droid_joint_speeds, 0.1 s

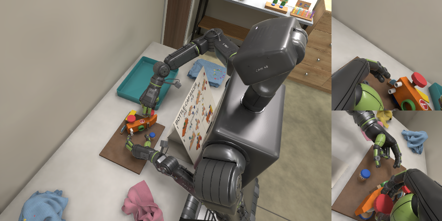R joints 73 57 -98 110 98 -42 -42, 383 -147 123, -1 0 -100, 8 100 0, 33, tips 15 22 124, 24 69 125, 6 71 125, -10 43 56, -22 42 51. L joints -28 -7 -21 110 -26 -11 87, 378 -5 85, 55 -75 -36, -81 -59 -1, 62, tips 14 -9 124, 24 -85 125, 6 -85 125, -10 -40 66, -22 -39 59. Torso joints 475. Base. Camera 132 454 963, 17 -60 -78, -91 -40 11

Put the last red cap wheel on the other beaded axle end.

[0.00, 0.00, 0.00, 0.00, 0.00, 0.00, 0.00, 0.78, -0.011, -0.101, 0.020, 0.008, 0.061, 0.010, 0.001, 0.050, 0.010, 0.000, 0.000, 0.000, 0.000, 0.000, 0.000, 0.00, 0.00, 0.00, 0.00, 0.00, 0.00, 0.00, 0.35, 0.000, 0.000, 0.000, 0.000, 0.000, 0.000, 0.000, 0.000, 0.000, 0.000, 0.000, 0.000, 0.000, 0.000, 0.000, 0.000, 0.000, 0.000, 0.00]
